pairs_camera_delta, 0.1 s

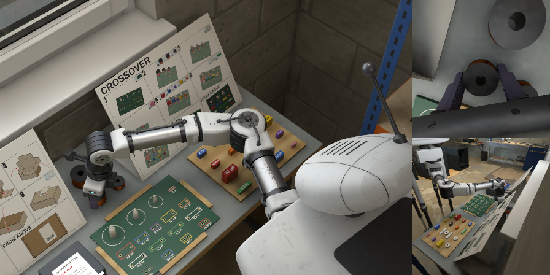R -295 158 1669, -17 60 78, 18 -76 62, 51. Base. Camera 2180, 0 -63 -77

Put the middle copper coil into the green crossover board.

position x=+0 y=+0 z=+0 grip=-42
